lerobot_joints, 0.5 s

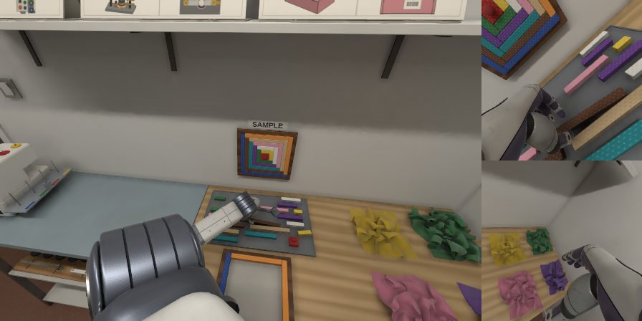R joints 105 10 -74 81 -113 97 -114, 595 35 522, 0 0 -100, 100 0 0, 96, tips 15 -12 123, 21 106 124, 4 106 125, -13 107 122, -28 104 102. L joints -12 33 14 98 8 -62 44, 434 535 37, 3 4 -100, -70 -71 -5, 12, tips 15 -27 124, 15 -66 125, 6 -43 75, -10 -40 66, -22 -39 59. Torso joints 791. Base. Camera 95 75 739, 42 70 -58, 86 -52 0
{"right_j1.pos": 105.0, "right_j2.pos": 9.9, "right_j3.pos": -74.2, "right_j4.pos": 81.0, "right_j5.pos": -113.5, "right_j6.pos": 97.5, "right_j7.pos": -113.6, "right_grip.pos": 100, "right_thumb_x.pos": 14.9, "right_thumb_y.pos": -12.0, "right_thumb_z.pos": 123.1, "right_index_x.pos": 21.1, "right_index_y.pos": 105.6, "right_index_z.pos": 124.2, "right_middle_x.pos": 3.9, "right_middle_y.pos": 106.3, "right_middle_z.pos": 125.3, "right_ring_x.pos": -12.6, "right_ring_y.pos": 106.7, "right_ring_z.pos": 121.6, "right_little_x.pos": -28.2, "right_little_y.pos": 104.4, "right_little_z.pos": 102.2, "left_j1.pos": -12.5, "left_j2.pos": 32.7, "left_j3.pos": 14.2, "left_j4.pos": 98.4, "left_j5.pos": 7.6, "left_j6.pos": -62.1, "left_j7.pos": 44.3, "left_grip.pos": 13, "left_thumb_x.pos": 15.1, "left_thumb_y.pos": -27.2, "left_thumb_z.pos": 124.1, "left_index_x.pos": 15.0, "left_index_y.pos": -66.0, "left_index_z.pos": 125.0, "left_middle_x.pos": 6.1, "left_middle_y.pos": -43.3, "left_middle_z.pos": 74.5, "left_ring_x.pos": -9.7, "left_ring_y.pos": -39.9, "left_ring_z.pos": 65.8, "left_little_x.pos": -21.5, "left_little_y.pos": -38.6, "left_little_z.pos": 59.2, "t1.pos": 790.7, "forward.pos": 0.0, "left.pos": 0.0, "turn_left.pos": 0.0}

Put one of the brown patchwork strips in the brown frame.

{"right_j1.pos": 104.9, "right_j2.pos": 9.9, "right_j3.pos": -74.2, "right_j4.pos": 80.9, "right_j5.pos": -113.5, "right_j6.pos": 97.4, "right_j7.pos": -113.6, "right_grip.pos": 100, "right_thumb_x.pos": 14.9, "right_thumb_y.pos": -12.0, "right_thumb_z.pos": 123.1, "right_index_x.pos": 21.1, "right_index_y.pos": 105.6, "right_index_z.pos": 124.2, "right_middle_x.pos": 3.9, "right_middle_y.pos": 106.3, "right_middle_z.pos": 125.3, "right_ring_x.pos": -12.6, "right_ring_y.pos": 106.7, "right_ring_z.pos": 121.6, "right_little_x.pos": -28.2, "right_little_y.pos": 104.3, "right_little_z.pos": 102.2, "left_j1.pos": -11.8, "left_j2.pos": 32.1, "left_j3.pos": 13.5, "left_j4.pos": 96.1, "left_j5.pos": 6.9, "left_j6.pos": -60.2, "left_j7.pos": 44.3, "left_grip.pos": 13, "left_thumb_x.pos": 14.8, "left_thumb_y.pos": -27.1, "left_thumb_z.pos": 124.0, "left_index_x.pos": 14.8, "left_index_y.pos": -66.4, "left_index_z.pos": 125.0, "left_middle_x.pos": 6.0, "left_middle_y.pos": -43.2, "left_middle_z.pos": 74.5, "left_ring_x.pos": -9.8, "left_ring_y.pos": -40.2, "left_ring_z.pos": 65.7, "left_little_x.pos": -21.1, "left_little_y.pos": -38.7, "left_little_z.pos": 58.8, "t1.pos": 790.8, "forward.pos": 0.0, "left.pos": 0.0, "turn_left.pos": 0.0}
